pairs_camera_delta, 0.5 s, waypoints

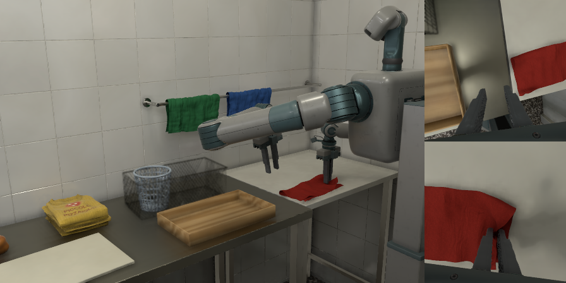R 572 192 2066, 3 97 24, 80 -17 58, 10. L 261 116 1813, 19 92 35, 79 -35 50, 37. Base. Camera 710, -2 -97 -24

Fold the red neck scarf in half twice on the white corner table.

R: position x=+2 y=-4 z=+0 rotation rx=-0.3 ry=+0.0 rz=+0.2 grip=-5 | L: position x=+0 y=+0 z=+0 | base forward=+0 left=+0 turn_left=+0.0
